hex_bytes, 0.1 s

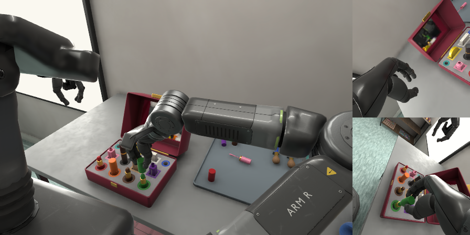R -97 419 437, 0 100 1, -75 0 66, 15, tips 15 31 124, 24 61 125, 6 61 125, -10 42 56, -22 42 51. L -354 336 648, 0 100 0, -72 0 -69, 21, tips 15 -29 124, 24 -65 125, 6 -65 126, -10 -40 66, -22 -39 60. Base. Camera 559, 0 53 85, 100 0 0

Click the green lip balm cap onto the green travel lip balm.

800800800800800800FE6800800800800800800800800800800800800800800800800800800800800800C78800800800800800800800800800800800800800800800800800800
